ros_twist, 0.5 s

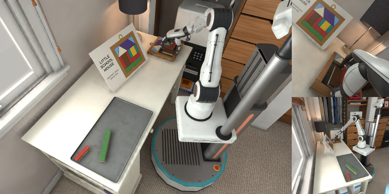R 213 -558 833, 11 -4 -99, 91 -40 11, 64, tips 22 8 177, 21 125 178, 9 62 105, -14 57 91, -31 57 82. Base. Camera 388 651 1760, 0 -61 -79, -100 -3 3

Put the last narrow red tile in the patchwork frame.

twist: {linear: {x: 0.045, y: -0.022, z: -0.004}, angular: {x: -0.05, y: -0.09, z: 0.00}}
gripper: {position: 0.065}
thumb: {thumb_x: 0.000, thumb_y: 0.000, thumb_z: 0.000}
index: {index_x: 0.000, index_y: 0.000, index_z: 0.000}
middle: {middle_x: 0.000, middle_y: 0.000, middle_z: 0.000}
ring: {ring_x: 0.000, ring_y: 0.000, ring_z: 0.000}
little: {little_x: 0.002, little_y: -0.002, little_z: 0.002}
cmd_vel: {linear: {x: 0.000, y: 0.000}, angular: {z: 0.000}}
